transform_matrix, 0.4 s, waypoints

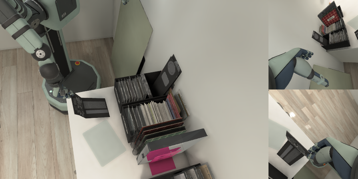R 422 -373 195, 49 47 -74, -54 -50 -68, 0, tips 13 32 104, 20 42 105, 4 42 104, -8 36 47. L 378 77 424, 0 0 -100, -100 0 0, 81, tips 13 10 103, 18 -89 104, 3 -89 105, -11 -90 102. Camera 797 -655 1031, -15 48 -86, 87 48 12
right matrix: 0.681 -0.543 0.490 0.422 -0.732 -0.496 0.468 -0.373 -0.011 -0.678 -0.735 0.195; gripper: 0.000; thumb: 0.013 0.032 0.104; index: 0.020 0.042 0.105; middle: 0.004 0.042 0.104; ring: -0.008 0.036 0.047
left matrix: 0.000 -1.000 0.003 0.378 -1.000 0.000 0.000 0.077 0.000 -0.003 -1.000 0.424; gripper: 0.081; thumb: 0.013 0.010 0.103; index: 0.018 -0.089 0.104; middle: 0.003 -0.089 0.105; ring: -0.011 -0.090 0.102

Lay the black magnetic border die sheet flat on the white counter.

right matrix: 0.682 -0.489 0.544 0.406 -0.731 -0.443 0.519 -0.398 -0.013 -0.752 -0.659 0.128; thumb: 0.015 0.043 0.100; index: 0.018 0.037 0.103; middle: 0.004 0.040 0.103; ring: -0.008 0.037 0.047
left matrix: 0.000 -1.000 0.002 0.378 -1.000 0.000 0.000 0.077 0.000 -0.002 -1.000 0.424
